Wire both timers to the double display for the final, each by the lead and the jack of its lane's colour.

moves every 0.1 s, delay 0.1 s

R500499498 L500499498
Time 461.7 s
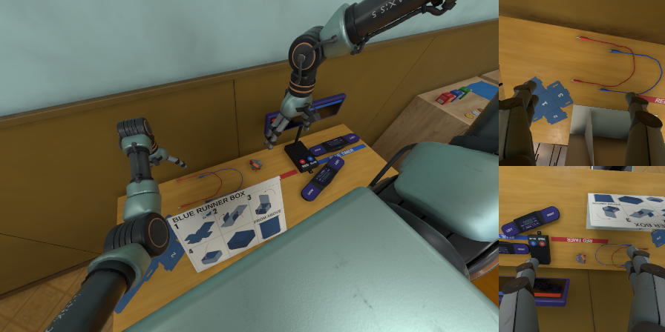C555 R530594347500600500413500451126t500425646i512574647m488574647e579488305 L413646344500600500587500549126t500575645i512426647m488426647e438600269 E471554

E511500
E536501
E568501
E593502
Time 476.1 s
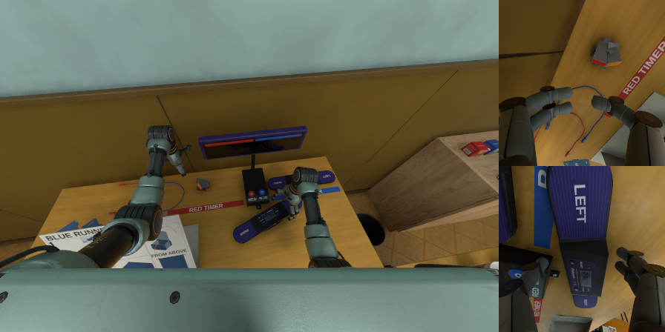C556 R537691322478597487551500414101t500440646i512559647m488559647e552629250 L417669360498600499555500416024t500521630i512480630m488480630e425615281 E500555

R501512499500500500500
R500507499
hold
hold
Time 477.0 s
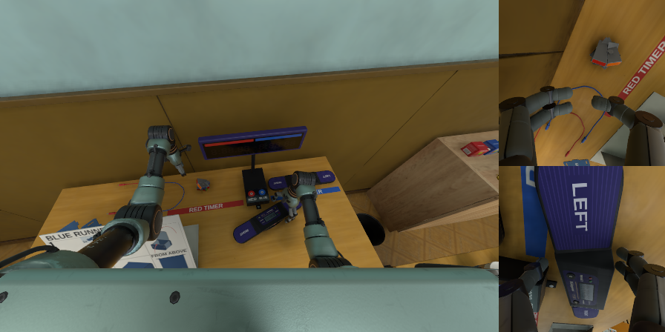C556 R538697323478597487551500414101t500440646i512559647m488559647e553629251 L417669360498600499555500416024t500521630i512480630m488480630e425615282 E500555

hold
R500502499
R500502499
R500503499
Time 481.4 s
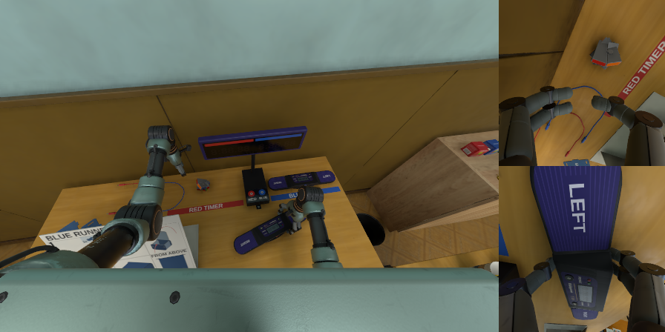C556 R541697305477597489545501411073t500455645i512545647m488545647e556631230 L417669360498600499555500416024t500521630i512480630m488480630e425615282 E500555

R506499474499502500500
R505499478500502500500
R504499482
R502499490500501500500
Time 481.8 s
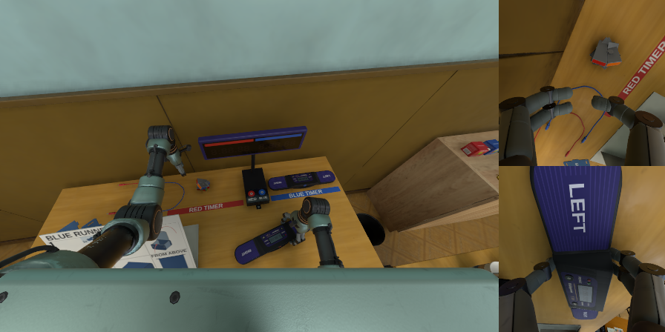C556 R544697295477597490542500409073t500455645i512545647m488545647e558630222 L417669361498600499555500416024t500521630i512480630m488480630e425615282 E500555

hold
hold
hold
Rt500508500i500493500m500494500
Rt500499500i500499500m500499500
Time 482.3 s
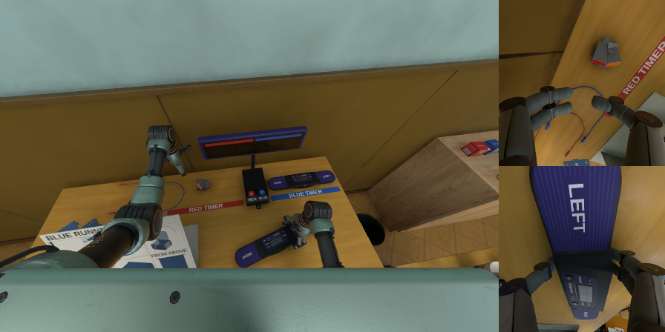C556 R544697294476597489541500409076t500453645i512545647m488546647e558629221 L417669361498600499555500416024t500521630i512480630m488480630e425615282 E500555

Rt500498500i500501500m500501500
Rt500498500i500503500m500503500
Rt500497500i500504500m500504500
Rt500493500i500507500m500507500
Rt500494500i500505500m500505500
Rt500497500m500503500
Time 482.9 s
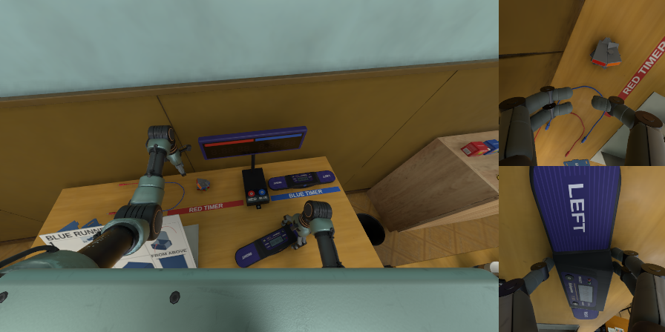C556 R544697294477597489541500409088t500447646i512552647m488552647e558629221 L417669361498600499555500416024t500521630i512480630m488480630e425615282 E500555

hold
hold
R501492500 L494501497500501500500
R501478501 L483506493500502500500
R503470504502495500500 L470512489500504500500
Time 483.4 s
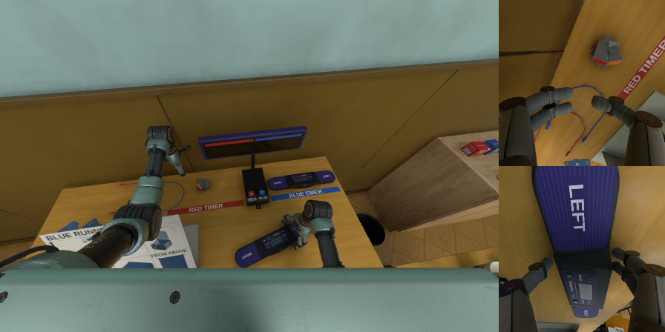C556 R544693294476597490541500409089t500447646i512552647m488553647e558629221 L413670360498600499554500416024t500521630i512480630m488480630e422615281 E500555

R504471506504487500500 L460516486500506500500
R506475511506479500500 L456518484500507500500
R508478515507472500500 L459516485500507501500
R510481519508469499500t500493500i500507500m500506500 L467513488500506501500
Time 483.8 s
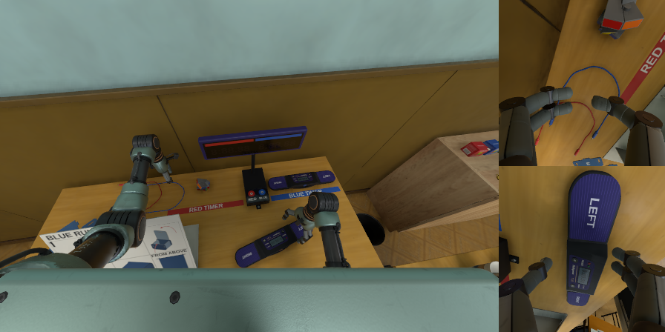C556 R547682299479597491564507424089t500447646i512552647m488553647e560630225 L397677354498600499546500411024t500521630i512480630m488480630e413614276 E500555

R512483522508467499500 L475510491500504500500
R513485525508467500500t500495500i500505500 L484505494500502500500
R514487528507467500500 L493502496
R514490531507467500500
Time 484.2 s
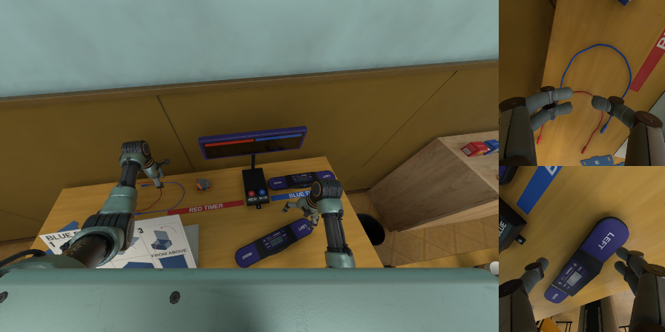C556 R552676309484598493592513462101t500441646i512558647m488558647e563631235 L389680351498600499542500409024t500521630i512480630m488480630e409613275 E500555

R515491533506466500500
R515492533506467500500
R516493535506467500500
R516495535506466500500
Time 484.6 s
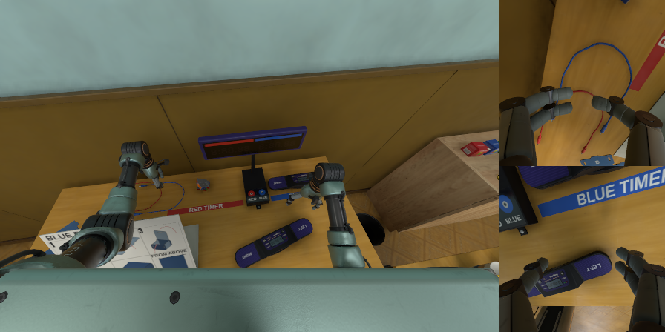C556 R558673324487599494598514510101t500440646i512558647m488558647e567630248 L389680351498600499542500409024t500521630i512480630m488480630e409613275 E500555

R516496535506466499500
R517497534506466498500
R516497533505467498500
R516498532505467498500
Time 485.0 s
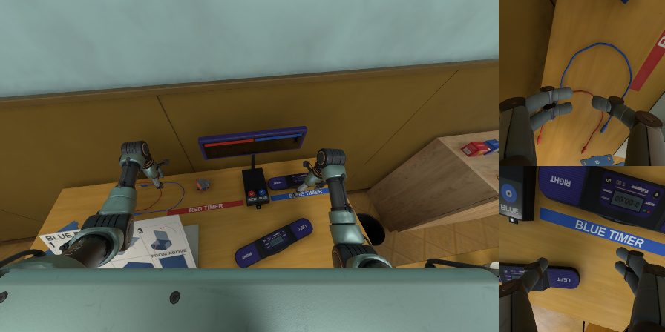C556 R564672338491599496582510556101t500440646i512558647m488558647e570626262 L389680351498600499542500409024t500521630i512480630m488480630e408613274 E500555

R516499531505467498500
R516500529504466498500
R514501528504466498500
R513502527504466497500
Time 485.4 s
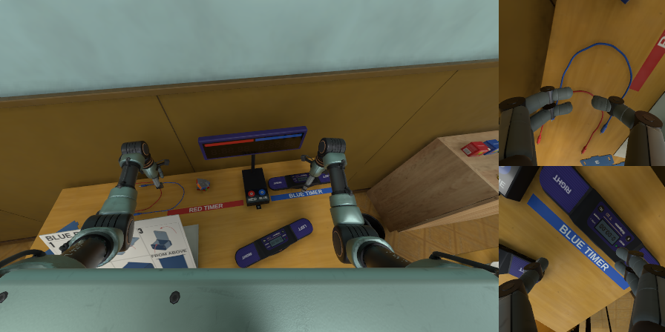C556 R571673352495600498546504589101t500440646i512558647m488558647e571621273 L389680351498600499542500409024t500521630i512480630m488480630e408613274 E500555

R512503525503467497500
R510504522502467498500
R509505519501468498500
R507507514501475498500
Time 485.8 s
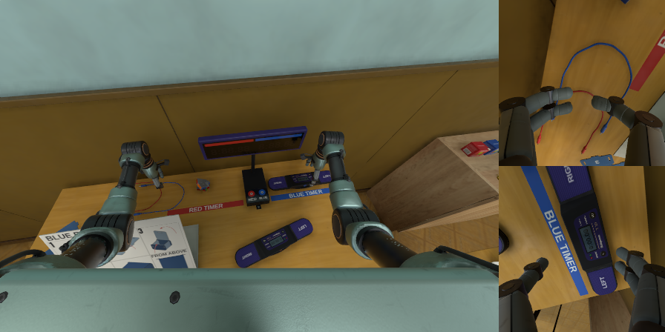C556 R575675361498600499501501600101t500440646i512558647m488558647e571615282 L389680351498600499542500409024t500521630i512480630m488480630e408614274 E500555

R505510511501483499500
R503509506501491500500
R501504502501496500500
R501500499
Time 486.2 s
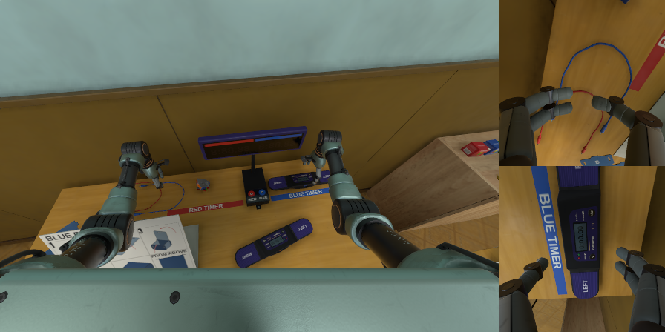C556 R576678365499600500484500599101t500440646i512558647m488558647e570613285 L389680351498600499542500409024t500521630i512480630m488480630e408614274 E500555

hold
hold
hold
R494508499
R488518499
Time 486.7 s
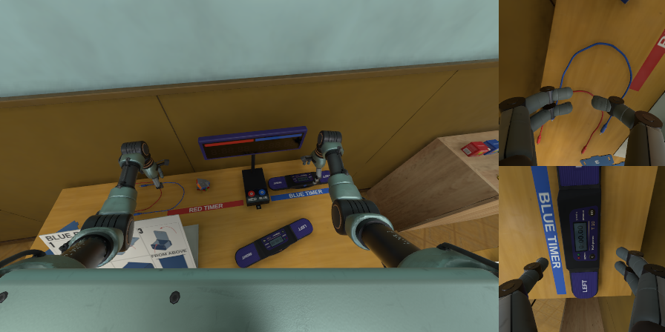C556 R577678365499600500484500599101t500440646i512558647m488558647e570613285 L389680351498600499542500409024t500521630i512480630m488480630e408613274 E500555

R486523498
R490523499500501499500
R494522499
R498520499
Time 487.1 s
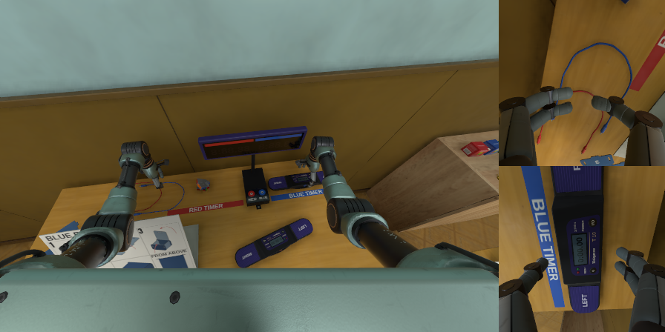C556 R572688365500600500485500599101t500440646i512558647m488558647e566612288 L389680351498600499542500409024t500521630i512480630m488480630e409614274 E500555

R501515498
R501511498
R500506499
hold
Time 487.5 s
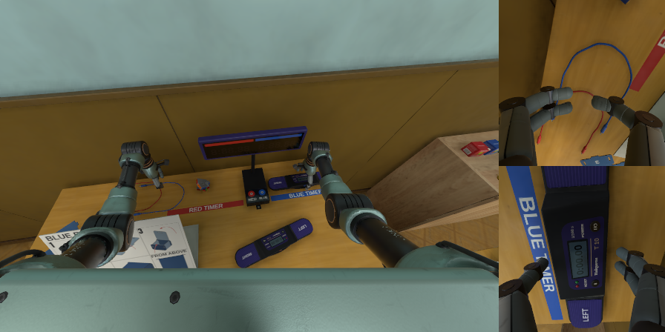C556 R571695365500600500485500599101t500440646i512558647m488558647e566610289 L389680351498600499542500409024t500521630i512480630m488480630e408614274 E500555

hold
hold
R501499498500499500500
R501500498
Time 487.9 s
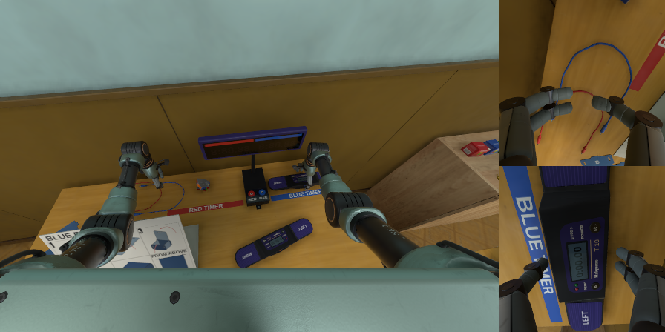C556 R571695365500600500485500599101t500440646i512558647m488558647e566610289 L389680351498600499542500409024t500521630i512480630m488480630e408614274 E500555

R501501498
R500502499
R500502499
R500502499
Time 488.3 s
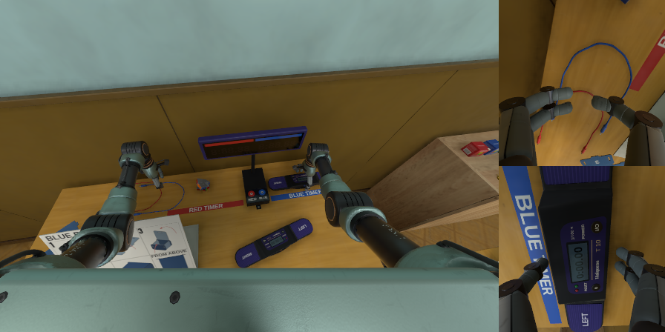C556 R571696365500600500484500599101t500440646i512558647m488558647e566610290 L389680351498600499542500409024t500521630i512480630m488480630e408614274 E500555

R500501499
R500501498
R500501498
R501502498
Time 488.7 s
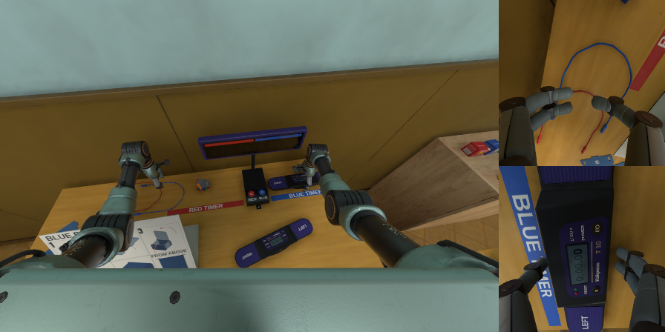C556 R571697365500600500484500599101t500440646i512558647m488558647e566609291 L389680351498600499542500409024t500521630i512480630m488480630e408614274 E500555

R500502499
R500502499
R500501499
R501501498
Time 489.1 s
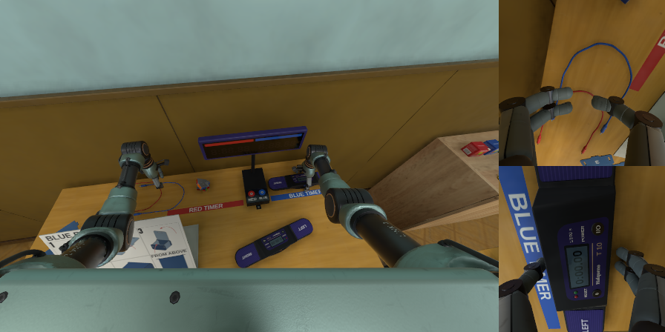C556 R571699365500600500484500599101t500440646i512558647m488558647e566608292 L389680351498600499542500409024t500521630i512480630m488480630e408614274 E500555

R501502498
R500499499
R500498498i500501500
hold
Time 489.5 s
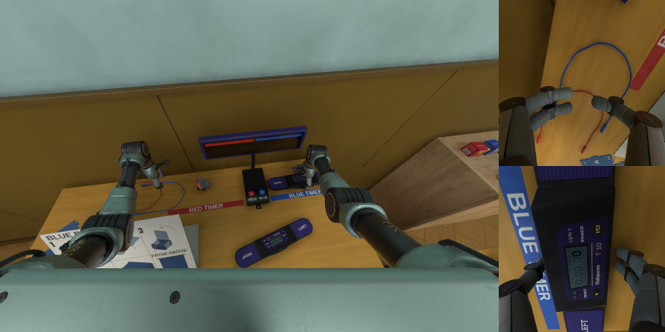C556 R571699365500600500484500599101t500440646i512558647m488558647e566608292 L389680351498600499542500409024t500521630i512480630m488480630e409613274 E500555

R501499498
hold
hold
R501496497
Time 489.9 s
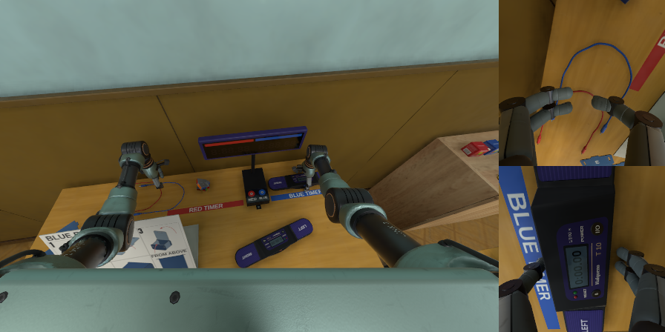C556 R571699365500600500484500599102t500440646i512559647m488559647e566608292 L389680351498600499542500409024t500521630i512480630m488480630e409614274 E500555

R501493497
Rt500505500i500496500m500496500
Ri500495500
R500498498m500496500
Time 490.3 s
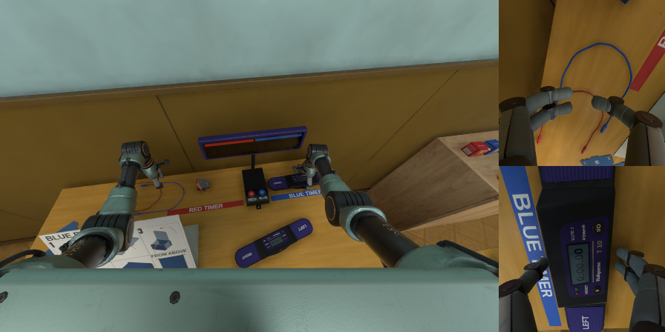C556 R572697364500600500484500599096t500444646i512556647m488556647e566610290 L389680351498600499542500409024t500521630i512480630m488480630e408614274 E500555

Rt500502500i500495500m500495500
Ri500495500
Rt500502500i500495500m500495500
Rt500503500i500495500m500495500
